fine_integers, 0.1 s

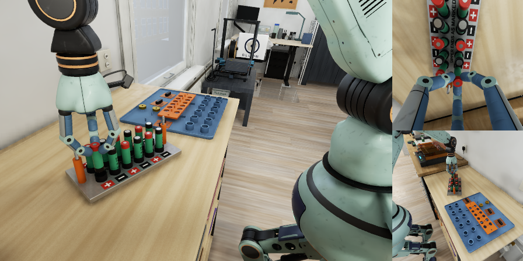R 470 229 97, 0 0 -100, -68 74 0, 13, tips 0 -14 146, 13 7 146, -13 7 146. Base. Camera 168 508 353, 28 -83 -49, -93 -35 6
47046,22944,9729,11394,-29220,1,1268,0,-1405,14559,1257,722,14584,-1271,694,14565,0,0,0

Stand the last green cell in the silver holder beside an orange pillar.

47046,22944,9429,11395,-29220,1,0,0,-278,13944,-230,-14,13777,230,-133,13671,-2,3,0
